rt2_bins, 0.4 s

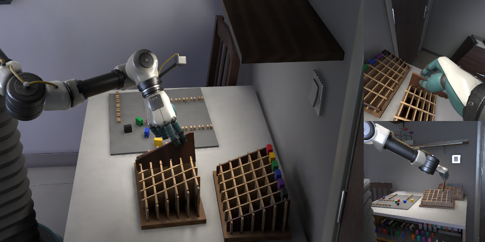R 357 -707 232, 31 -25 -92, -55 -84 5, 0, tips 15 39 124, 24 53 126, 6 54 126, -10 42 56, -22 42 51. Base. Camera -413 -1698 1067, 52 67 -53, 78 -62 -1

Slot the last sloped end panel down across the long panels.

0 128 128 128 128 128 128 255 128 128 128 128 128 128 128 128 128 128 128 128 128 128 128 118 95 126
